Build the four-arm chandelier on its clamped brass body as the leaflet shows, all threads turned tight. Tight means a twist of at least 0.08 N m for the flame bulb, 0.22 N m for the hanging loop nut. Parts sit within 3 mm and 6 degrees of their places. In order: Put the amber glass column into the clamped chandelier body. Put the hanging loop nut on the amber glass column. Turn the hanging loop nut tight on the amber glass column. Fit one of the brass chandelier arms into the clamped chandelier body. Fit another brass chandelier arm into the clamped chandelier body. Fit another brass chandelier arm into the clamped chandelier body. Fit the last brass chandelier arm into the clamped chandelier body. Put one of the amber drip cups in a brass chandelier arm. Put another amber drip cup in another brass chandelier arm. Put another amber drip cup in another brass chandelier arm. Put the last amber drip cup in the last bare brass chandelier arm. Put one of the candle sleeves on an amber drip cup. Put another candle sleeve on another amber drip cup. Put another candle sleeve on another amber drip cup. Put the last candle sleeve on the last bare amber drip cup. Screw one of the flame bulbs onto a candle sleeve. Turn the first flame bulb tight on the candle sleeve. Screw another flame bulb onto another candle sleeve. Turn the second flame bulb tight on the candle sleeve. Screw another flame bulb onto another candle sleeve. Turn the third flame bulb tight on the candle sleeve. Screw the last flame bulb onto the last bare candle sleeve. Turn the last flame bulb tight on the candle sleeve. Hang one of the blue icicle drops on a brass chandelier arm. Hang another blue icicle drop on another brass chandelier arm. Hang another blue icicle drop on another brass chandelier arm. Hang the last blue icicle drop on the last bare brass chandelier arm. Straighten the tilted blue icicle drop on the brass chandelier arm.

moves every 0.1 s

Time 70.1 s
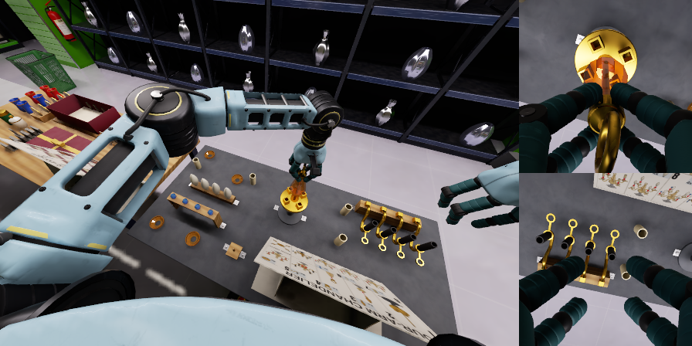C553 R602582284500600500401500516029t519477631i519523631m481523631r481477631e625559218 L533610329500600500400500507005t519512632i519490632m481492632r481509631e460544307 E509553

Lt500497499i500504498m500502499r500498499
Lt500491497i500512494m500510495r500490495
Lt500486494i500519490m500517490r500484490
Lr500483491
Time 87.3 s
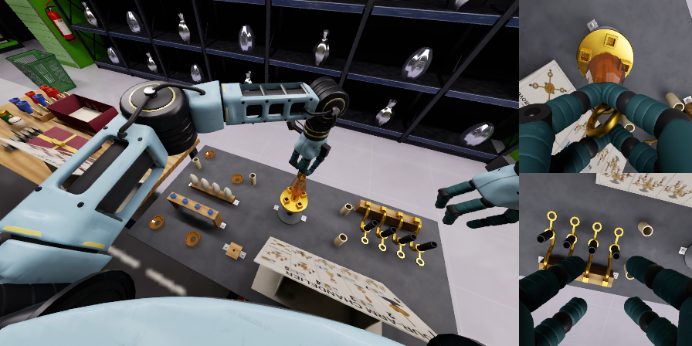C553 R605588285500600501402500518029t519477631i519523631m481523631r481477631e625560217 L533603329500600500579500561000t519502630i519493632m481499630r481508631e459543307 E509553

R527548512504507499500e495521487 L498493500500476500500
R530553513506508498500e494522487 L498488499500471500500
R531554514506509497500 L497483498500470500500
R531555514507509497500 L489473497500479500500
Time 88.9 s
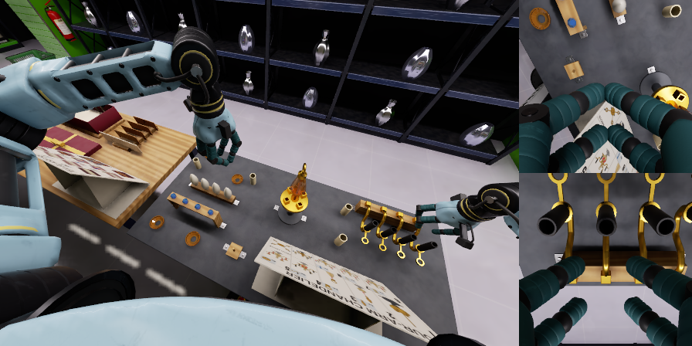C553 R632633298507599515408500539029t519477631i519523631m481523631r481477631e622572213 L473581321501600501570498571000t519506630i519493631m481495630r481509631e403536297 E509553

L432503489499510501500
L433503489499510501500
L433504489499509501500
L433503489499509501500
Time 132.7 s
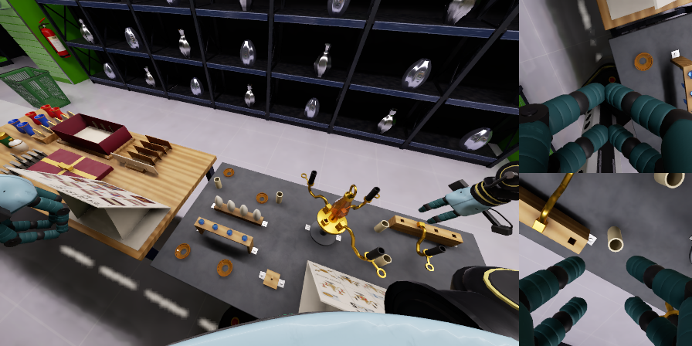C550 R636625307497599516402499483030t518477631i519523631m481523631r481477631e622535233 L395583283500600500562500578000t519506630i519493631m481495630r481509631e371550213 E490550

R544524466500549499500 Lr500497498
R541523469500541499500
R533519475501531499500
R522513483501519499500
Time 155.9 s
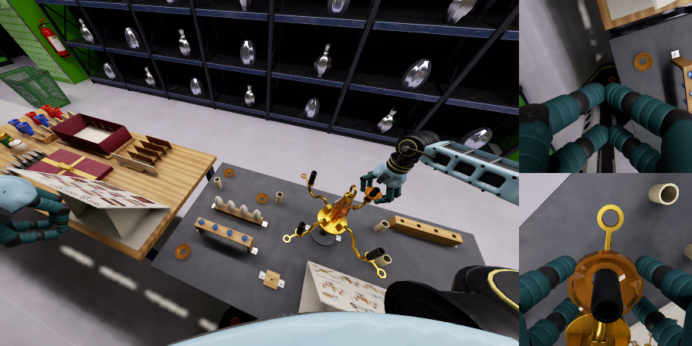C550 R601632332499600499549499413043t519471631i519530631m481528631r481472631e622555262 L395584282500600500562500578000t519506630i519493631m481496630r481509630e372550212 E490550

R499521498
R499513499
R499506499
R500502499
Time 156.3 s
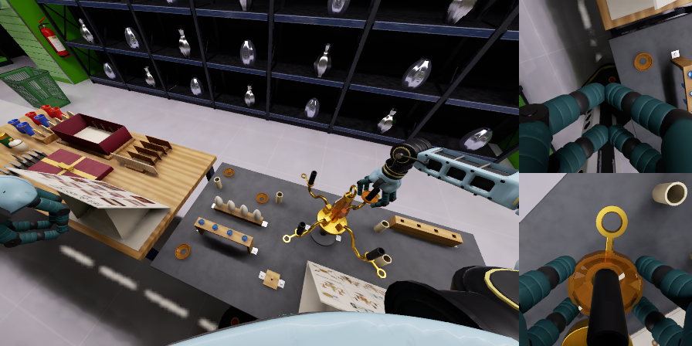C550 R601637332499600499549500413043t519471631i519530631m481528631r481472631e621556263 L395584282500600500562500578000t519506630i519493631m481496630r481509630e372550212 E490550

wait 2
Rt500504500i500493499m500493499r500506499 Lt500502501i500500499m500499500r500500499
Rt500501500i500501500m500501500r500501500 Lt500516503i500486502m500485503r500513502
Rt500498500i500502500m500502500r500498500 Lt500530502i500470502m500469502r500528502
Rt500496500i500504500m500504500r500496500 Lt500531500i500467500m500466500r500531500
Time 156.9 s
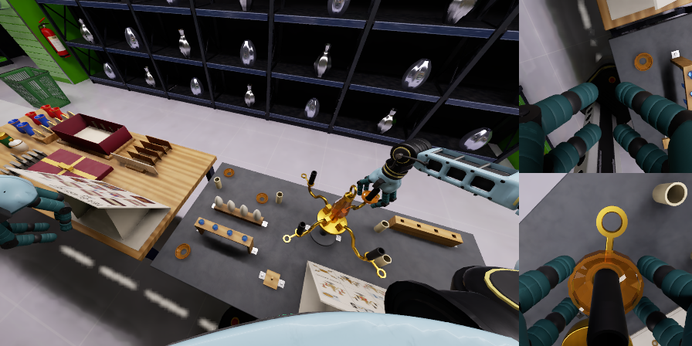C550 R601637332499600499549500413046t519470631i519532631m481530631r481470631e621556263 L395584282500600500562500578023t519521633i519482632m481483632r481519632e372550213 E490550

Rt500493500i500506500m500508500r500492500 Lt500521498i500476499r500522499
Rt500493500i500506500 Li500488498
Rt499496500i500503500m500505500 Li500496499m500495499
Rr500498500 Lr500501500
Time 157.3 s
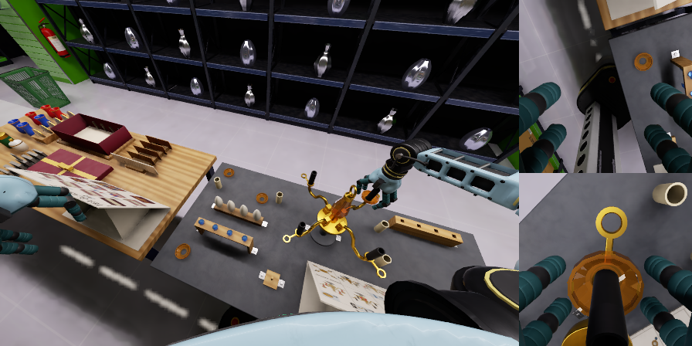C550 R601637332499600499549500413058t519463631i519537631m481537631r481464631e621556263 L395584282500600500562500578066t519541631i519459631m481459631r481541631e372550212 E490550

R500493499 L503507500500499500500
R500482499 L508521502500497500500t500499500i500501500
R500469499 L514537505500494500500m500501500
R500459499 L518549508500490500500r500499500
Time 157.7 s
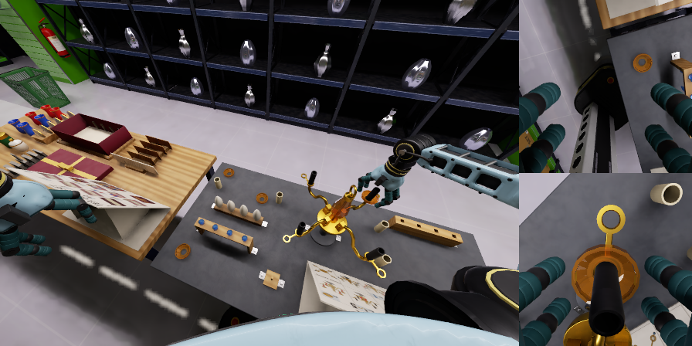C550 R601631332499600500549500413058t518463631i519537631m481537631r481463631e622555262 L398590283500600500560500580066t519541631i519459631m481459631r481541631e371550213 E490550

R499450499 L521556509501487500500i500501500
R497443499 L523560510501485500500
R492439498 L523561509501483500500
R487438497 L523561509501482500500
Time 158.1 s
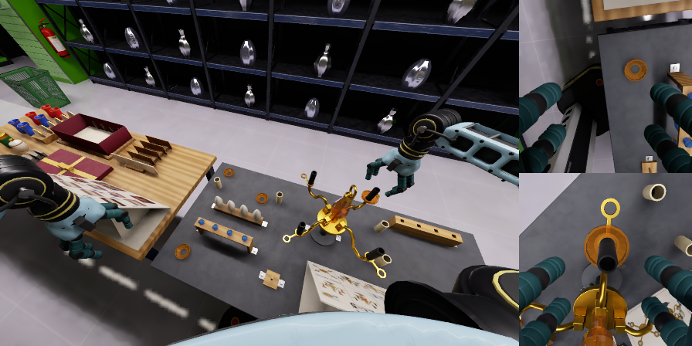C550 R600612332499600500549500413058t518463631i519537631m481537631r481463631e622551259 L405611287499600499545501590065t519541631i519460631m481460631r481540631e371552220 E490550

R483439497500500500500 L523560510501482499500
R480440496 L523560510501482499500
R481446496 L523561510501482500500e504512536
R483456496 L523561510501482500500e508516539
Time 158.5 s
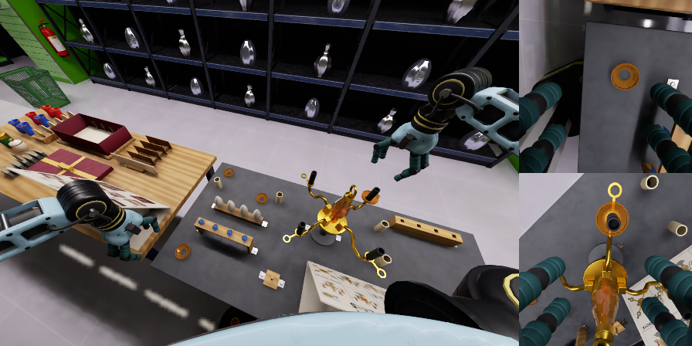C550 R593591331499600501549501413058t518463631i519537631m481537631r481463631e622550261 L414633291500600499523501597065t519541631i519460631m481460631r481540631e372556232 E490550

R488470497 L522560510501484500500e510518538
L522559510502486500500
R498494498 L520553508502488500500
R500498498500500500500 L516542506501491500500
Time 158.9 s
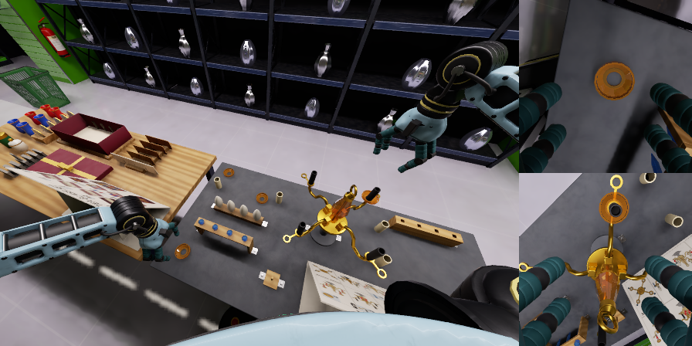C550 R590583330499600500549500413058t518463631i519537631m481537631r481463631e621551263 L421654295500600499505501600065t519541631i519460631m481460631r481540631e376563245 E490550

L511528503501495500500
L505514501
hold
hold
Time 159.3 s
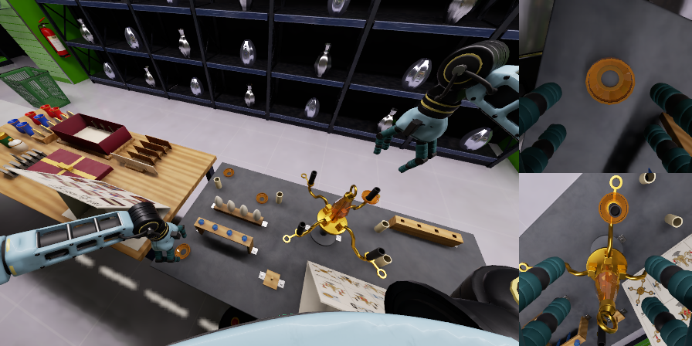C550 R590583330500600500549500413058t518463631i519537631m481537631r481463631e621551263 L424661296500600499501501600065t519541631i519460631m481460631r481540631e379567249 E490550

R499500499
hold
hold
L499509502t500495500i500505500m500505500r500495500
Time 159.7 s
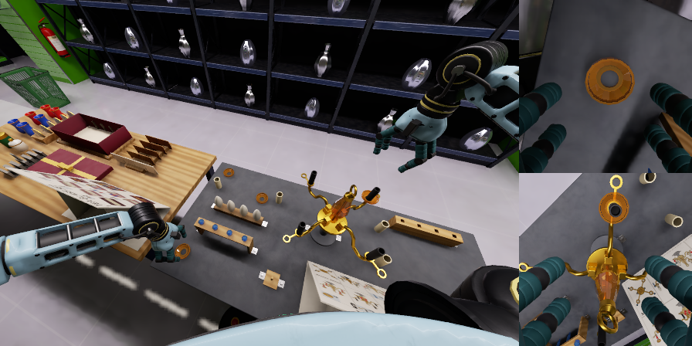C550 R590583330500600500549500413058t518463631i519537631m481537631r481463631e621551263 L424661296500600500501500600065t519540631i519460631m481460631r481540631e379567249 E490550

L499518503
L499527503500499499500t500498500i500503500m500503500r500497500
L500530502t500491499i500514498m500514498r500486498
L500529500t500496500i500506499m500506499r500494499
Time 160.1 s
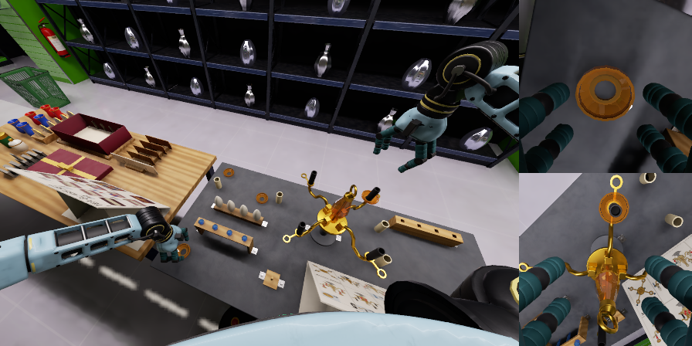C550 R590583330500600500549500413058t518463631i519537631m481537631r481463631e621551263 L424671298501600499500501600048t519533630i519469631m481469630r481531631e381571251 E490550

L500525499t500500501i500499500m500499500r500501500
L499519499
L499515499
L500509499
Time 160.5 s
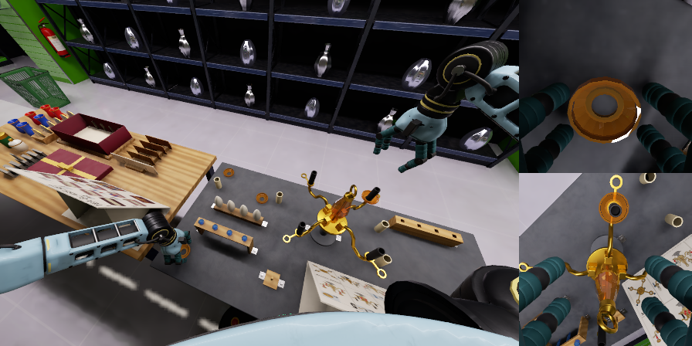C550 R590583330500600500549500413058t518463631i519537631m481537631r481463631e621551263 L424678298501600499500501600053t519535632i519465631m481466631r481534631e384575253 E490550

hold
hold
hold
Lt500494499i500506500m500506500r500494500
Lt500498499i500502500m500502500r500498500
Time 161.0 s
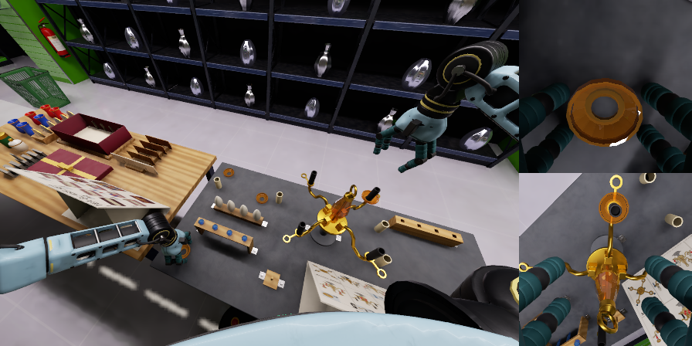C550 R590583330500600500549500413058t518463631i519537631m481537631r481463631e621551263 L424679298501600500500500600049t519532631i519467631m481467631r481533631e384575253 E490550

Lt500495499i500508499m500508499r500492499
Lt500495500i500505500m500505500r500495500
Lr500495500
Lt500499500i500502500m500502500r500498500
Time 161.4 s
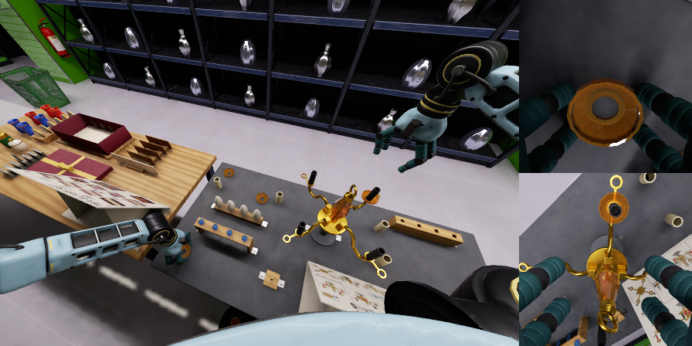C550 R590583330499600500549500413058t518463631i519537631m481537631r481463631e621551263 L424679298501600500500500600044t519530631i519470631m481470631r481529631e384575253 E490550

Lt500497500i500508499m500508499r500492499
Lt500493498i500514497m500513497r500487497
L499497499t500492498i500514497m500514497r500486497
L499487498
L500473497500498500500e491485494
L504457492500494500500e487478490
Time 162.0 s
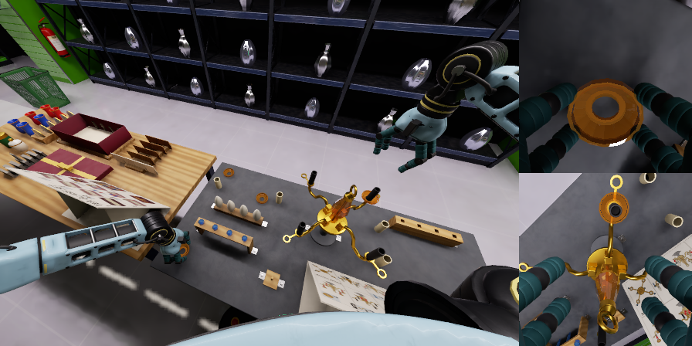C550 R590583330500600500549500413058t518463631i519537631m481537631r481463631e621551263 L424674297501600500500500600041t519529631i519471631m481472631r481529631e382573252 E490550

L509445488500490500500
L516440487500487500500
L523439489500484500500
L528440491499482500500
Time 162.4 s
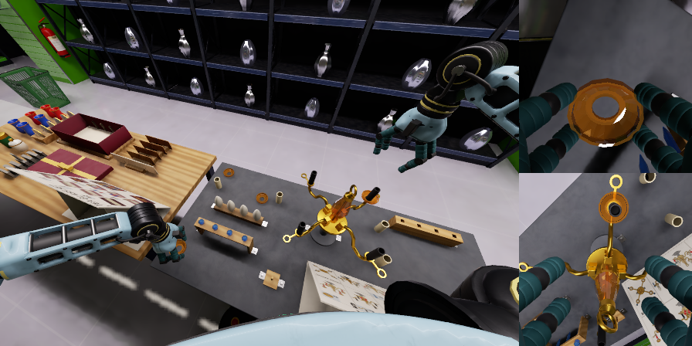C550 R590583330499600500549500413058t518463631i519537631m481537631r481463631e621551264 L429654294501600501485499599041t519529631i519471631m481472631r481529631e378565247 E490550

L531441493499481500500
L534442495499480500500
L536443496499479500500e507485521
L538444497499478500500
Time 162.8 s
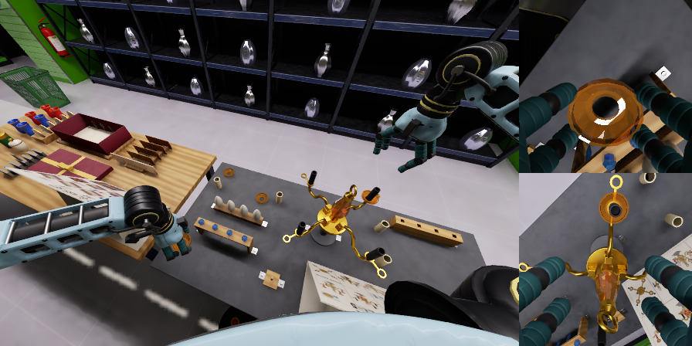C550 R590583330500600500549500413058t518463631i519537631m481537631r481463631e621551263 L441633292500600501461499592041t519529631i519471631m481472631r481529631e378561250 E490550

L539445497499478500500
L540445498499478500500
L540445498499479500500
L540445498499480499500
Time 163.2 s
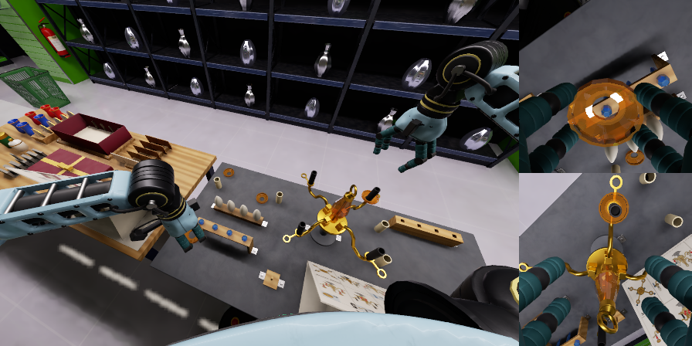C550 R590583330500600500549500413058t518463631i519537631m481537631r481463631e621551263 L455613291499600501438499578041t519529631i519471631m481472631r481529631e384555262 E490550

L539445497499482499500
L538445497499484499500
L536447496500486500500e532472528
L530455496500489500500e527473521
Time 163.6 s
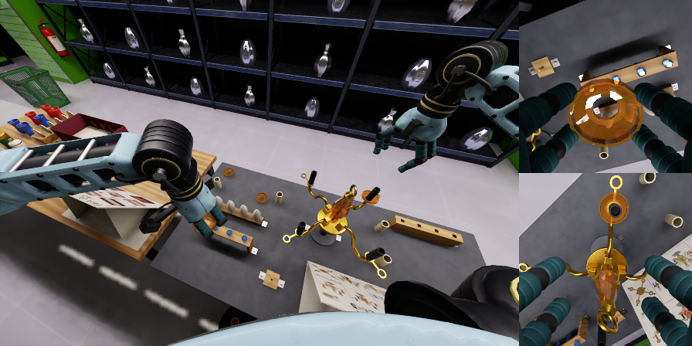C550 R590583330500600500549500413058t518463631i519537631m481537631r481463631e621551263 L468594291500600500423499564041t519528631i519471631m481472631r481529631e394547273 E490550

L522465496500492500500
L512479497
hold
hold
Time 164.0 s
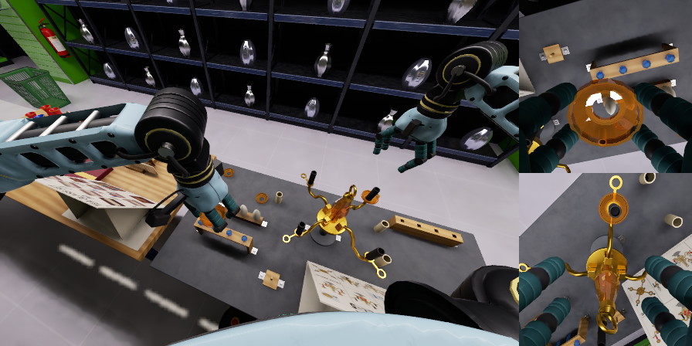C550 R590583330499600500549500413058t518463631i519537631m481537631r481463631e620551263 L474585290499600500419499558041t519529631i519471631m481472631r481529631e400541276 E490550

L499499499500500499500
hold
hold
B501500494
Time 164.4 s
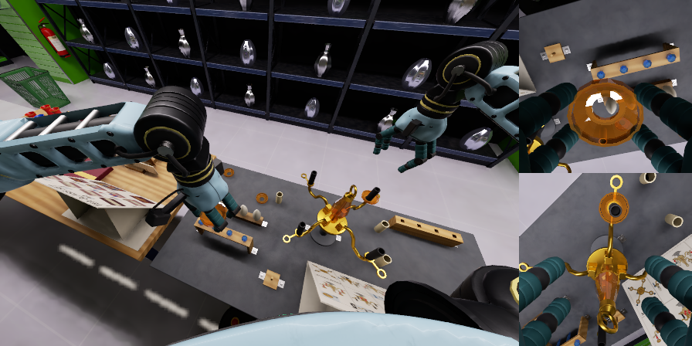C550 R590583330499600500549500413058t518463631i519537631m481537631r481463631e621551263 L474585290500600500419500558041t519529631i519471631m481472631r481529631e400541276 E490550

B503500484
B504499473
L500500499 B506498463
B508498452
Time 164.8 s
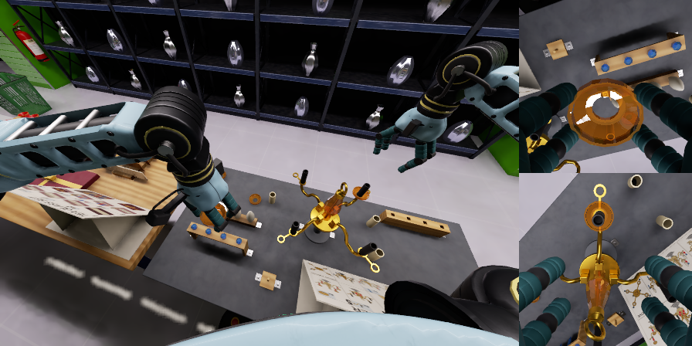C550 R590583330500600500549500413058t518463631i519537631m481537631r481463631e621551264 L474585290500600500419500558041t519529631i519471631m481472631r481529631e400541276 E490550

B509498443
B510498436
B511497430
B512497426
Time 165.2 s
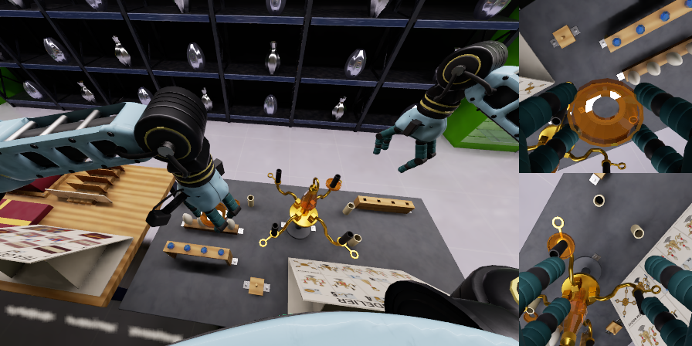C550 R590583330500600500549500413058t518463631i519537631m481537631r481463631e621551263 L474585290500600500419500558041t519529631i519471631m481472631r481529631e400541276 E490550

B512497423
B513497421
B513496421
B512496424
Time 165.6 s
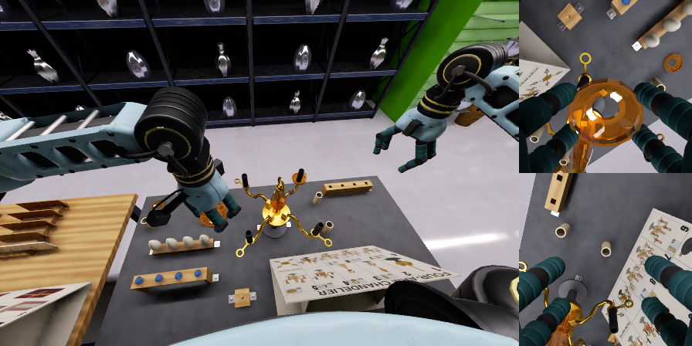C550 R590583330499600500549501413058t518463631i519537631m481537631r481463631e621551263 L474585290500600500419500558041t519529631i519471631m481472631r481529631e400541276 E490550

B511497428
B511498433
B510498440
B508498449
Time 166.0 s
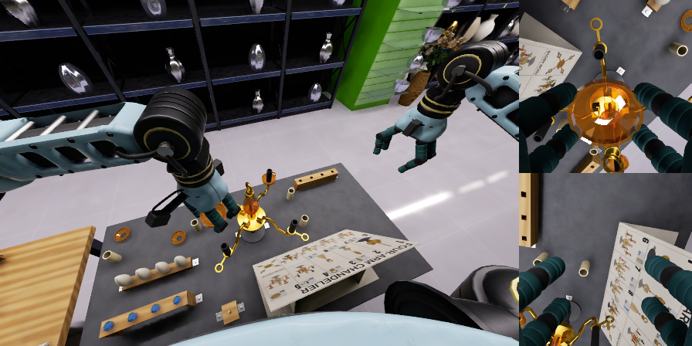C550 R590583330499600500549501413058t518463631i519537631m481537631r481463631e621551263 L474585290500600500419500558041t519529631i519471631m481472631r481529631e400541276 E490550

B506498458
B505499468
B504499479
B502500490
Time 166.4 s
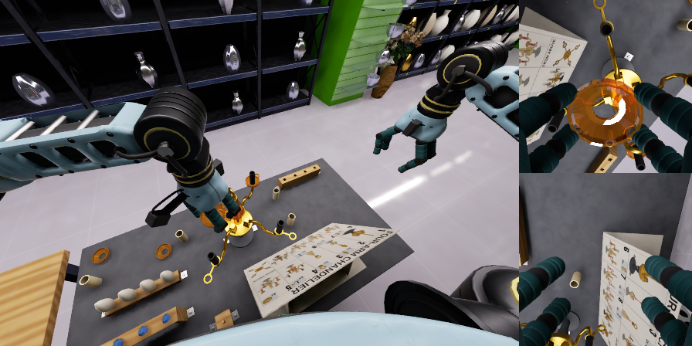C550 R590583330499600500549501413058t518463631i519537631m481537631r481463631e620551263 L474585290500600500419500558041t519529631i519471631m481472631r481529631e399541276 E490550

hold
hold
hold
hold
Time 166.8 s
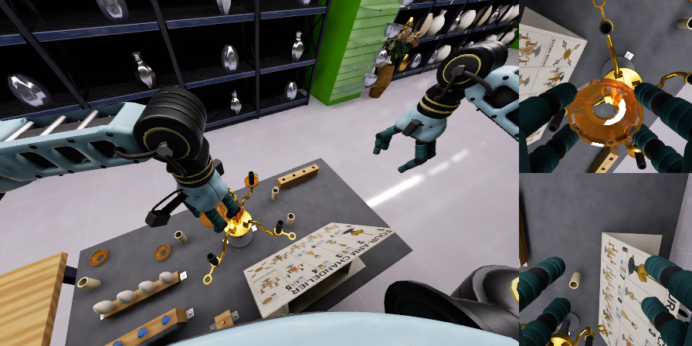C550 R590583330500600500549500413058t518463631i519537631m481537631r481463631e621551263 L474585290500600500419500558041t519529631i519471631m481472631r481529631e400541276 E490550

hold
L496513494
L492528489
L488543483501499499500
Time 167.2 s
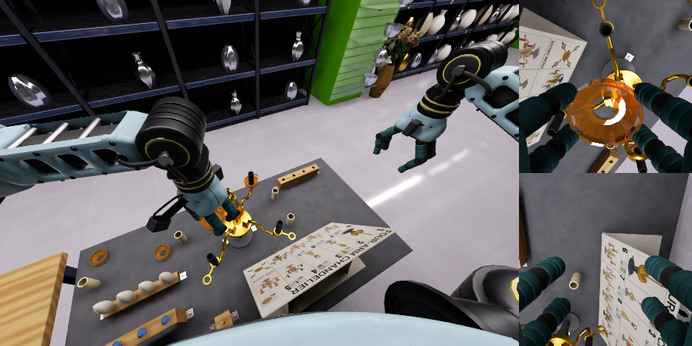C550 R590583330499600500549500413058t518463631i519537631m481537631r481463631e620551263 L473589288500600500418500558041t519529631i519471631m481472631r481529631e398543275 E490550

L487550481
L489546482
L491537485501500500500
L495521491
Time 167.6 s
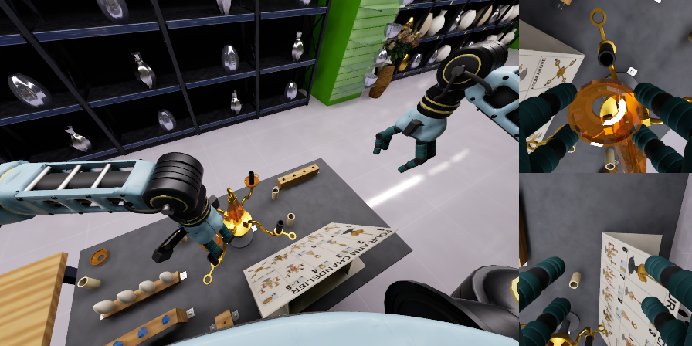C550 R590583330499600500549500413058t518463631i519537631m481537631r481463631e621551263 L470606283501600501418500557041t519529631i519471631m481472631r481529631e394551272 E490550

L497509495
hold
L499500499
hold
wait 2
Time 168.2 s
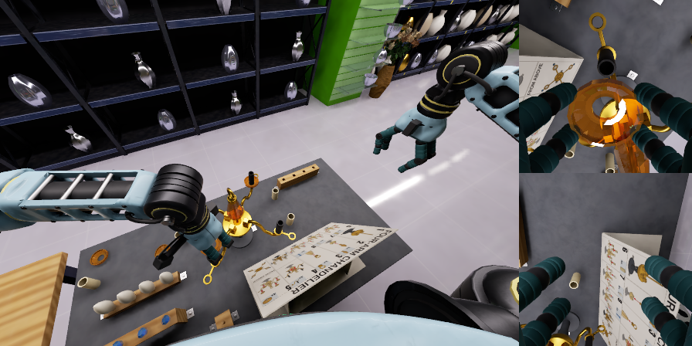C550 R590583330499600500549500413058t518463631i519537631m481537631r481463631e621551263 L469608282500600502418499557041t519529631i519471631m481472631r481529631e393552272 E490550

L496507495
L493515491
L491522488500500499500
L491524489
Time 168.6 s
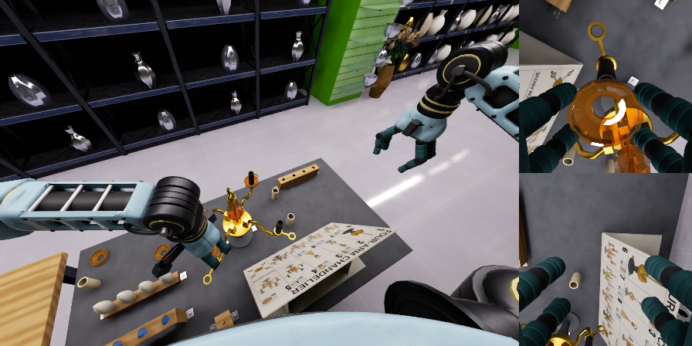C550 R590583330499600500549500413058t518463631i519537631m481537631r481463631e621551263 L467614279501600502418500557041t519529631i519471631m481472631r481529631e391555270 E490550

L494521492
L497518496
L499518498
L499520499501500500500
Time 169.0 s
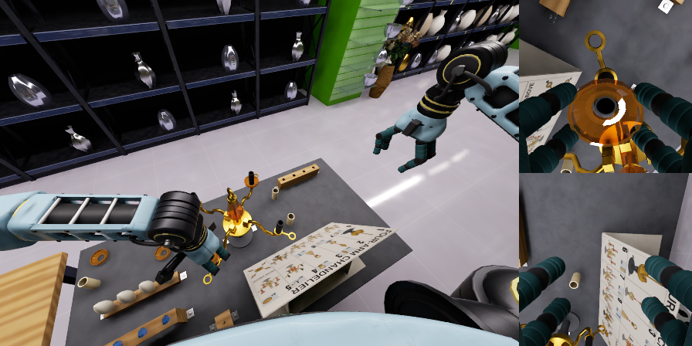C550 R590583330499600500549500413058t518463631i519537631m481537631r481463631e621551263 L466621278501600502418500557041t519529631i519471631m481472631r481529631e390558268 E490550

L500525499
L499530500e502511500
L499531499
L499528499
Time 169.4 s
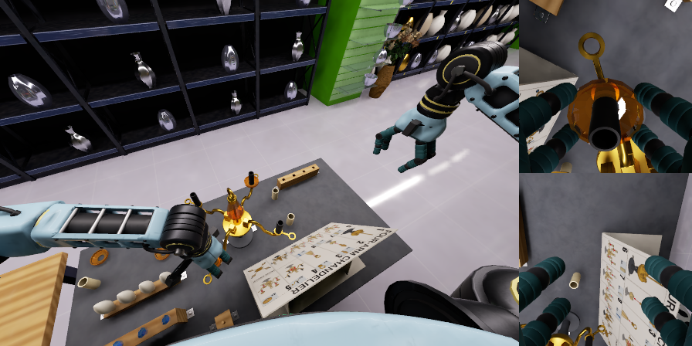C550 R590583330499600500549500413058t518463631i519537631m481537631r481463631e621551263 L466632279501600502418500557041t519529631i519471631m481472631r481529631e391563268 E490550

L500521499
L500514499
hold
L499502499
